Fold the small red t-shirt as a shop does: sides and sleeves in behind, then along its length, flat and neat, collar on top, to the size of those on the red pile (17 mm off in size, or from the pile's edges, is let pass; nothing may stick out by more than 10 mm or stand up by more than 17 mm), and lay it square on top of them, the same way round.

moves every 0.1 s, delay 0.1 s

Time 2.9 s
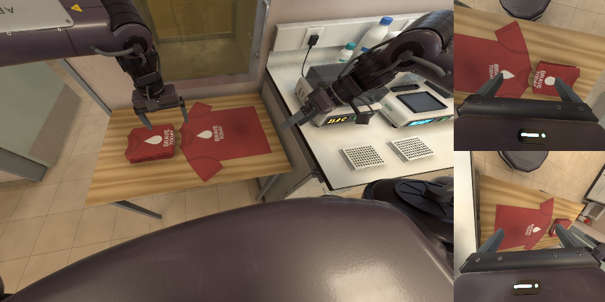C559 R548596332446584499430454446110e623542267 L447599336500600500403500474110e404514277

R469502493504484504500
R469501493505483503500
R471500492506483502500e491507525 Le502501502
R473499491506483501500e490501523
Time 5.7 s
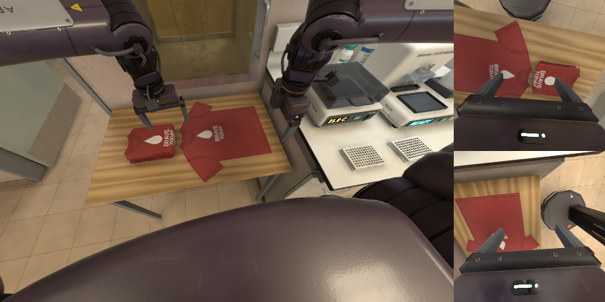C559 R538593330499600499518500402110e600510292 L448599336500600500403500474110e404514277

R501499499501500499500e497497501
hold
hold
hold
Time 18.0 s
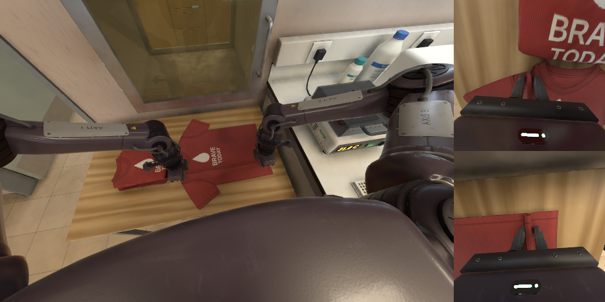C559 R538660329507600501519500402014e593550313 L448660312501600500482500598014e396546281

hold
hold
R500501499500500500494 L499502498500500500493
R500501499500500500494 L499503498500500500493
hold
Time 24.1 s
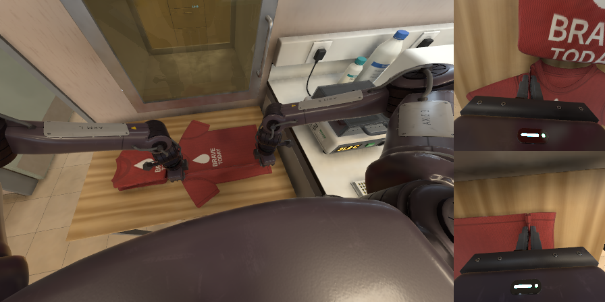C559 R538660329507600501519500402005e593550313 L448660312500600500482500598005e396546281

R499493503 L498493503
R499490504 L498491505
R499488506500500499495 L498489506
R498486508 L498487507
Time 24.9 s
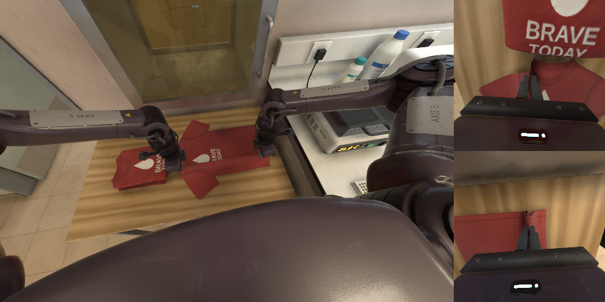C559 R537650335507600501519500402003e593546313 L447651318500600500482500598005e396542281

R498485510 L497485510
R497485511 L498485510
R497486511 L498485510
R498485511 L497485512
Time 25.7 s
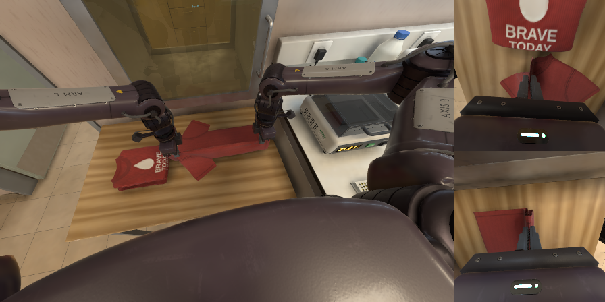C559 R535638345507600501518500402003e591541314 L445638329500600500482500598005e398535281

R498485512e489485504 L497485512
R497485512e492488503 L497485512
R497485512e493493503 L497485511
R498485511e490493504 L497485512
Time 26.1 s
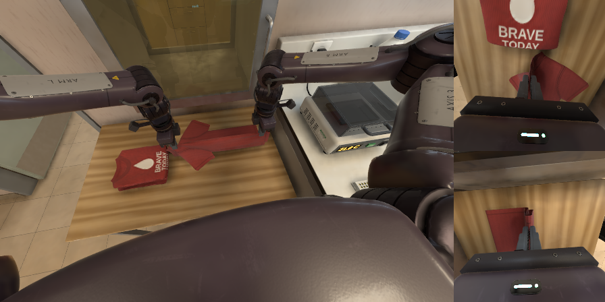C559 R534630352507600501518500402003e587535315 L443631335500600500482500598005e401531281

R498485512e490489503 L498485512
R497485512e488486503 L497485512
R497485512e488488503 L496485511
R498486511 L497487510
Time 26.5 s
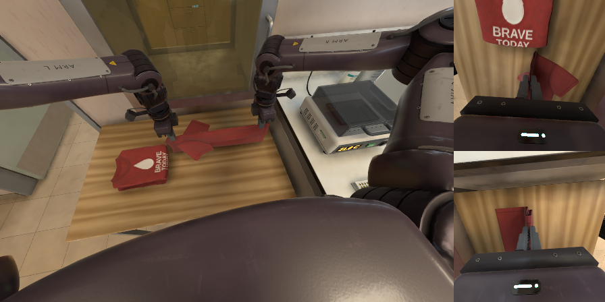C559 R533625357507600501519500402003e584531315 L442625340500600500482500598005e403529282

R498488509 L498488510
R498489508 L498490508
R499491506 L498491506
R499493504 L498493504
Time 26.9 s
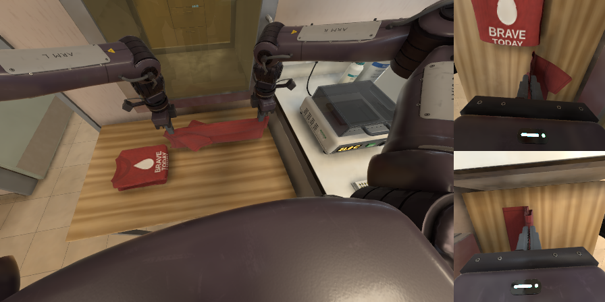C559 R532620361507600501519500402003e581528316 L441620344500600500482500598005e405527283

R499495503 L499495502
R499497501 L499498501
hold
hold
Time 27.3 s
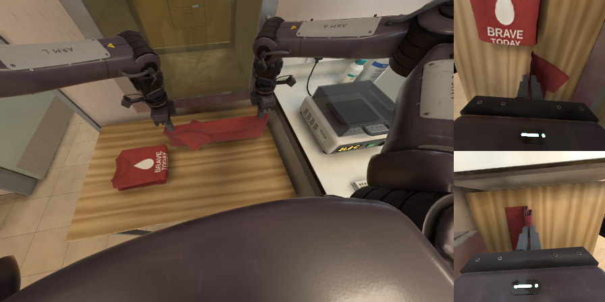C559 R532618363507600501519500402003e580527316 L441619346500600500482500598005e407526283

hold
L499499498
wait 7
R500500498 L500501498
R500502497 L499502497
R500504496501501500500 L499503496
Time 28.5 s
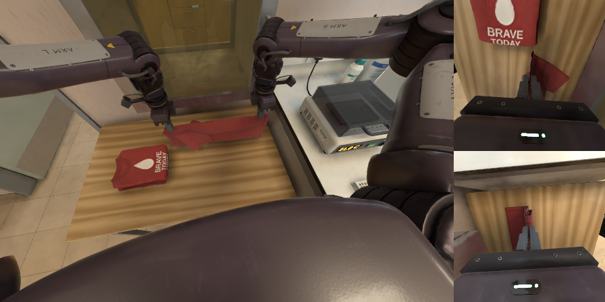C559 R532619363507600501519500402003e581528316 L441619346500600500482500598005e406526283

R500505495 L500504495
R500505495 L501506494
R501506494 L501507493501499500500
R501506492501500500500 L501507492
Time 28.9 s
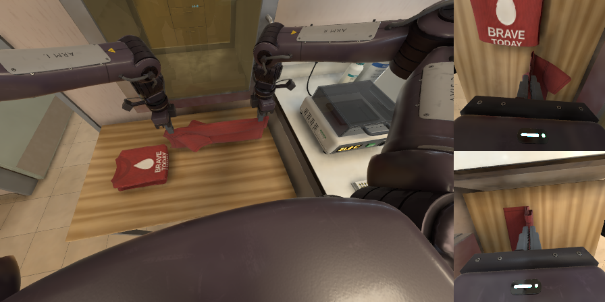C559 R532621361507600502518500402003e582529316 L441621344500600500482500598005e406527283

R501506491502500501500 L501506491501500500500
R501505490 L501504490502500501500
R502504488502499500500 L501503489502500501500
R502502487503500500500 L502503488502500500500
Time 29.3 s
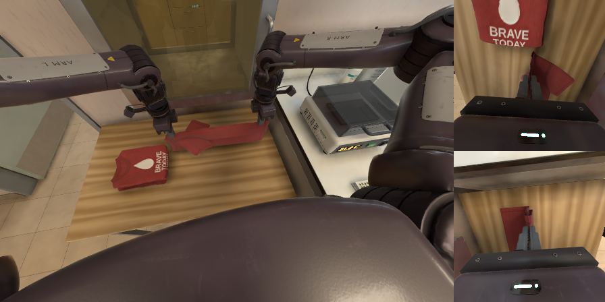C559 R533624358506600503518502402003e585530315 L442624341499600502481498598005e403528282

R502502487 L502503487503500500500
R502502487502500501500 L501502486503500500500
R502502487503499500500 L501502486503500501500
R502501487504500500500 L502502486503500501500
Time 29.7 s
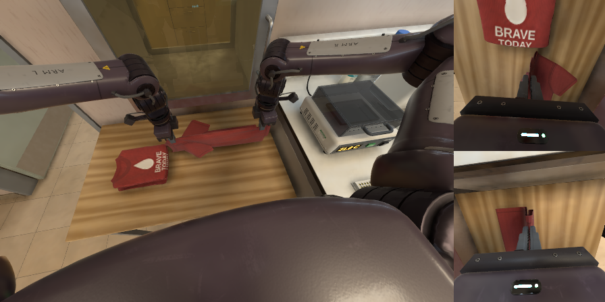C559 R534626353506600507518506402003e589531312 L443626336499600506481494598005e399529279

R502502487504500501500e507499495 L502502487503500501500e495498496
R502503487504500501500 L501503488503500501500e495498496
R502503488504500500500 L501503488504500500500e495501496
R501504489504500500500 L501504489504500500500
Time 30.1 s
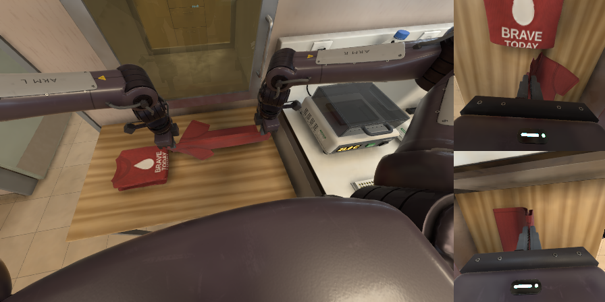C559 R535627347505599513518512402003e594532309 L444627330497599511481488598005e395528276

R501505490504500501500 L501505490504500501500
R502506490504500501500 L501506490504500501500
R502506490504500501500 L502507490504500501500
R501507490504500501500 L501508490504500501500
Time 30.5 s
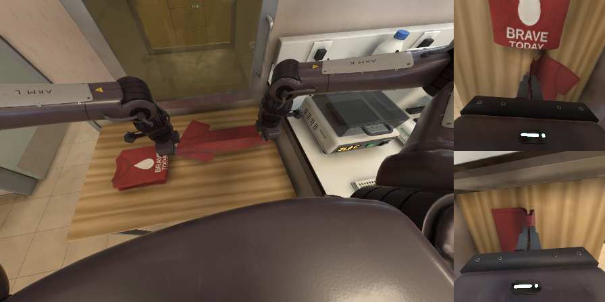C559 R535630344504598519518518403003e597533308 L445629327496599517481483597005e393529275

R501508490505500500500 L501508490505500501500
R502508491505500500500 L501508490505500501500
R501508491505500501500 L501508490505500500500
R501509490505500501500 L501508491505500500500
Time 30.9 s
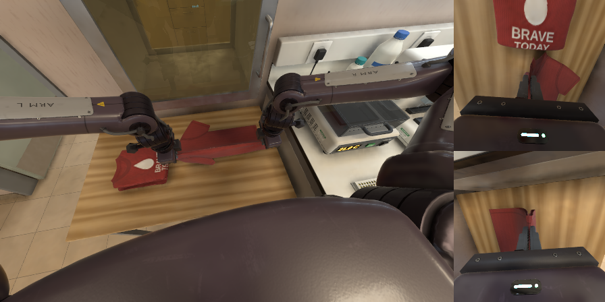C559 R536634340503597526517525405003e600536306 L445634323495597524482475595005e391532274

R501509491505500501500 L501509491504500501500
R501508491505500501500e507513496 L501510491504500501500
R502509491505500501500e507515496 L501509491505500501500
R502509491505500501500e506513496 L501508490505501501500
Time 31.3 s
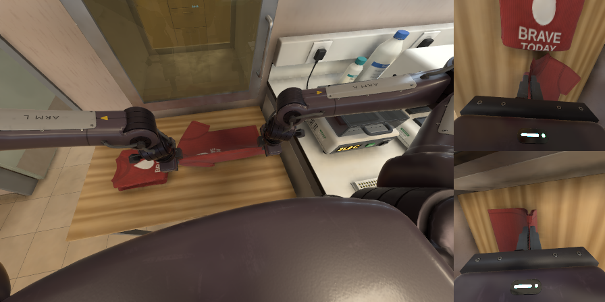C559 R537638336501595532517531407003e602540305 L446638320494595530482469594005e391534275

R501508491505500501500e505512497 L501509490505500501500
R501508490505500501500e505510496 L501509490505500501500
R501508490505500501500e505509496 L501508491505500501500
R501507490504499501500e506510495 L501508490504500501500
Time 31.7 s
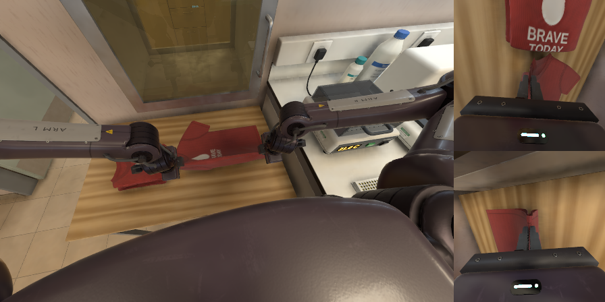C559 R537642332500592540516539409003e605545302 L447642315492592538483461591005e391537275

R501506491504500500500e505511494 L502507490504500501500e504504502
R501503494503500500500e504507497
L500500498
hold
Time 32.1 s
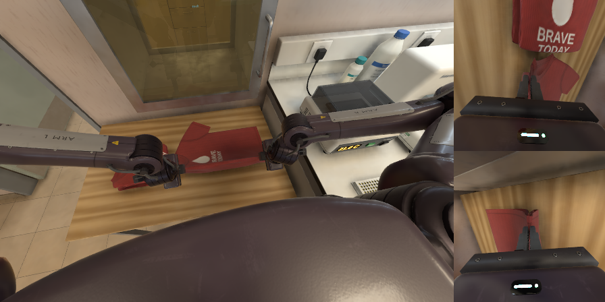C559 R538644330499590544516543411003e607549300 L447644313491590542483457589005e392538277

hold
hold
hold
hold
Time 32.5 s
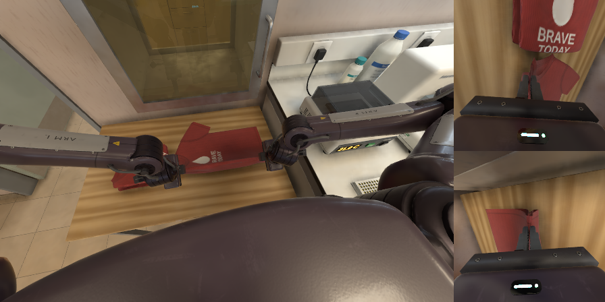C559 R538644330499590544516543411003e607549300 L447644313491590542483457589005e392538277

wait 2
R501503495502500500500 L501502495503500500500
R502505491503500501500e506507492 L501505492505501500500
R502506489504500501500e508509490 L502506489504501500500
R501505488504500501500e508509490 L502506489504500500500e496513500
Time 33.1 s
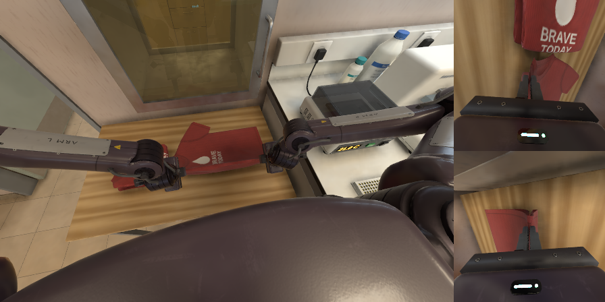C559 R539646327498589546516546413003e609550297 L448646310492589546484453587005e392540277

R501505489504500501500e508509489 L502506489504500501500e495516499
R501506489504500501500e509508486 L501507489504500501500e496517499
R501506489504500501500e509506486 L501506489504500501500e497515499
R501506489503500501500e509504485 L502506489503500500500e498515497
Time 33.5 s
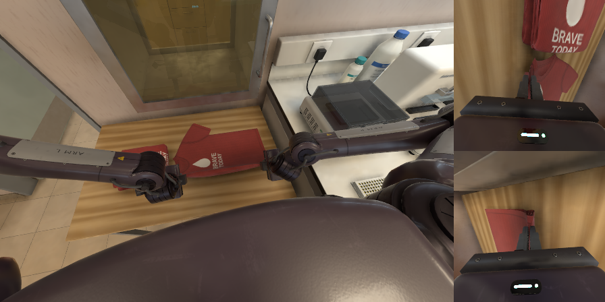C559 R539649323498586551515550415003e612553293 L448648307491586550485449585005e391546277

R500507489503499501500e508504485 L502506489503500500500e498515496
R501506489503499500500e506503488 L501506489e498514497
R500506490503500500500e503504494 L501507489502500501500e500514500
R501506490e500505499 L501507490503500501500e503511501
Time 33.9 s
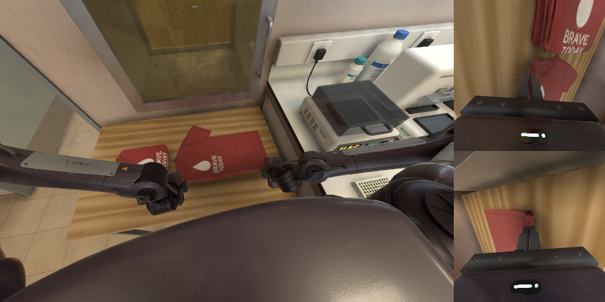C559 R540652319497584555516554418003e616556287 L449652302491584554485445582005e390554276

R501507490502500501500e497506505 L502507490e503508502
R501506492503500501500e494508508 L502507490501500500500e503506502
R502505492e493509510 L501507491501500500500e504504503
R502505493e493508510 L501506492
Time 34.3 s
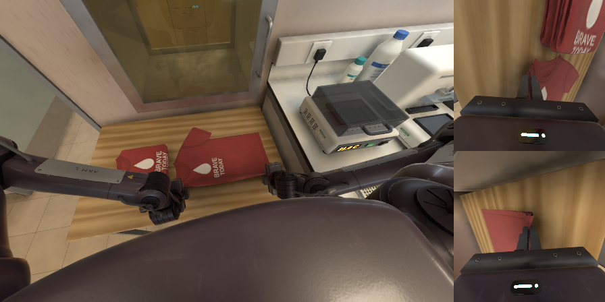C559 R540655315496583556515556419003e615558288 L450655298490582556485443581005e391557276

R501504494e494509507 L501504493
R500503494501500500500e496508504 L501503494
R500502495e497506503 L500503496
R500501497e499504500 L500502497
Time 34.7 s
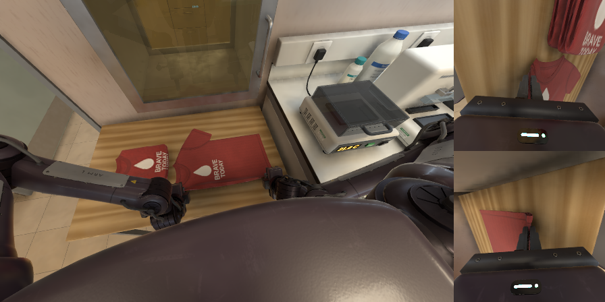C559 R541657312496582557515557419003e613562291 L450657296490582556485443581005e392559277

R500501498
L500500498
hold
hold
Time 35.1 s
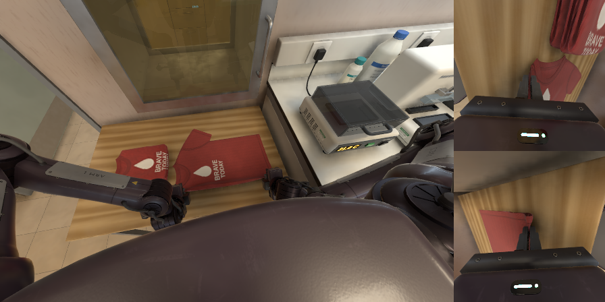C559 R541658312496582558515557419003e612563291 L451658295490582556485443581005e392559277

R500499499500500500512 L500499500501500500511
R499498499 L500498501
R499498500e503501495 L499498501
R499498500500500500521e504502493 L499498501500499500516
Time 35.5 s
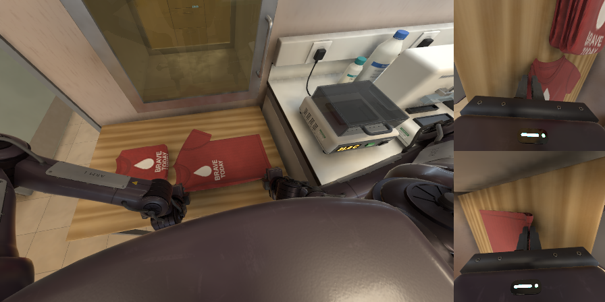C559 R541658312496582557515557419007e613562291 L451658296490582557485442580015e392559278

R500497500e504500493 L500498500
R500498497500500500509e502501496 L500498498500500500508
R500497496e501501498 L500497497
R501498491499500499509e501503497 L501498493499500500509
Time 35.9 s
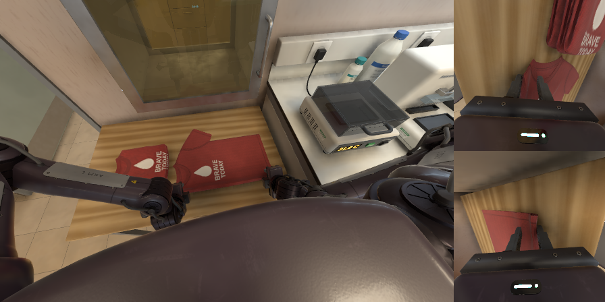C559 R541656313496581558514558420032e614563288 L450657296490581557485442580032e391559276

R501496489e500505498 L502496491
R501496486500500500506e499508499 L502496487500500500506
R501493487e498509499 L502493487
R501492487e498509500 L503491487
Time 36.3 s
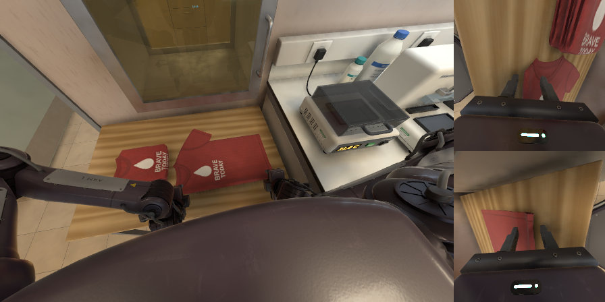C559 R542655309496582557515557419046e614565287 L451655292489582557485442580046e390564274

R501491490e499507498 L502491490500500499500
R501490493e501504496 L503490494e492527476
R500490495e501503497 L505489496e489543456
R499490496e498503503 L501489496500500500500e489546440
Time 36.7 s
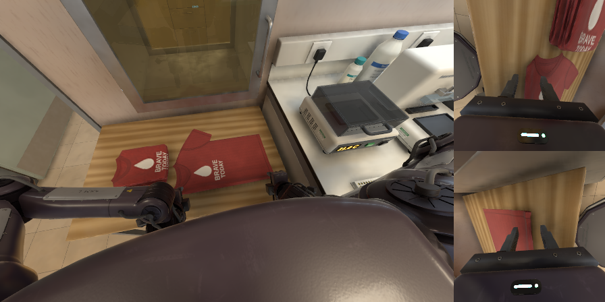C559 R543651306496582557515557419046e614568286 L453651289491582556485443581046e386576264

R498491497e491499517 L498487499e493538436
R499495500e490496519 L498484502e498531439
R500498501e495497510 L497485502501500501500e502521450
L498491501e502510474
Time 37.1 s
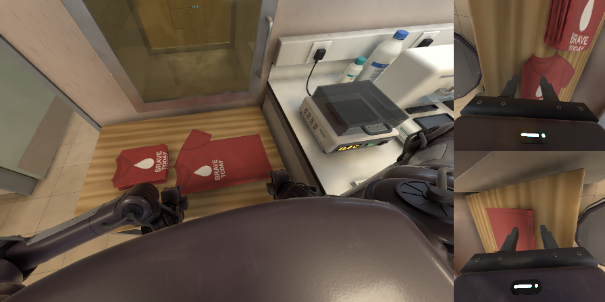C559 R542648306496582558515558420046e612567291 L452646289490582556485443581046e384594237

Le501502494
L501498501
hold
hold
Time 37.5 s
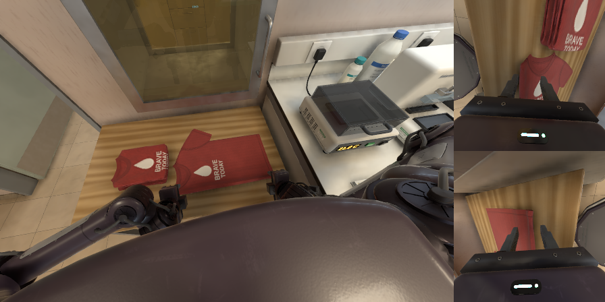C559 R542648306497582558514557419046e612567291 L451644290490582557485442580046e384596230

Le494491503
Le488483504
Le487482503
Le489483502
